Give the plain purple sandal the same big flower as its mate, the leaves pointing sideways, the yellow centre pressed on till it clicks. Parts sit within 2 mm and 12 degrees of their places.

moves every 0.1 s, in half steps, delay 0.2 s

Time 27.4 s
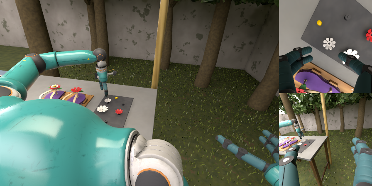C530 R576574320481506598598509519126t500425646i512574647m488574647e548634254 L455621450502600506536504407061t500539639i512461640m488462639e385567418

L503518500
L500508500500500500500
hold
hold
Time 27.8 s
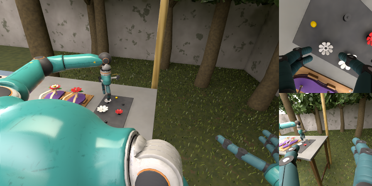C530 R576574320480506598598509519126t500425646i512574647m488574647e548634254 L458627450500600500536500407061t500539639i512461640m488462639e389570419

L501512501t500498497i500505494m500504494
L501524501t500495492i500505493m500505493
L501528501t500495493i500505493m500505493
L501526501i500503495m500503496
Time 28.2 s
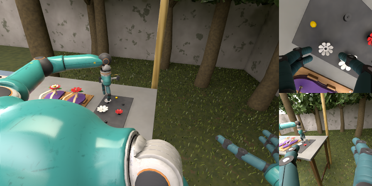C530 R576574320480506598598509519126t500425646i512574647m488574647e548634254 L458629450500600500536500407057t500538637i512464637m488464636e389572419

L501522499
L500518500t500499499i500501499
L500514500t500499500
L500510500t500499503i500502500m500502500
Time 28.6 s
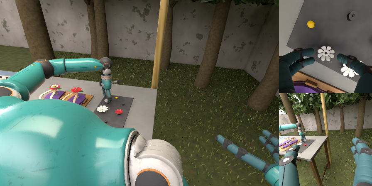C530 R576574320480506598598509519126t500425646i512574647m488574647e548634254 L458634450500600500536500407048t500534631i512468630m488469631e390574419

Lt500501501i500500501m500500501
Lt500499498i500499500m500499500
Li500499500m500499500
L500500500499500499500
